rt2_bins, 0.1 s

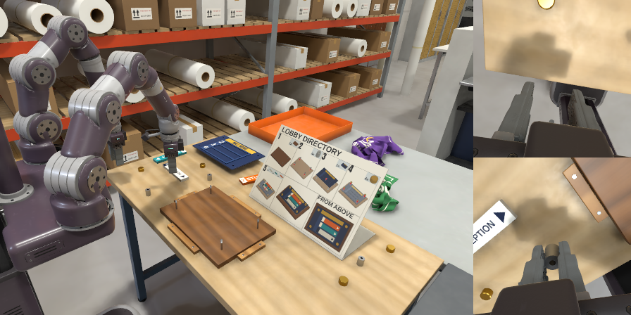R 435 60 102, 0 1 -100, -48 -88 -1, 18. L 299 254 102, 0 1 -100, 0 -100 -1, 44. Base. Camera -73 -894 714, 58 67 -47, 76 -65 2

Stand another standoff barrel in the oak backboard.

0 125 110 128 128 128 128 255 133 109 128 128 128 128 143 128 128 128
